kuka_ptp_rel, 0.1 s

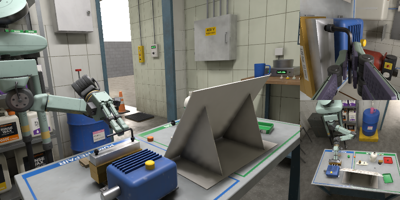R joints -68 71 69 124 132 69 -128, 821 41 144, 85 -16 -50, 49 -9 87, 5. Torso joints 589. Base. Camera 1293 -399 361, -60 77 -20, 79 60 -6

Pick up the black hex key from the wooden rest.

GRIP(0.0)
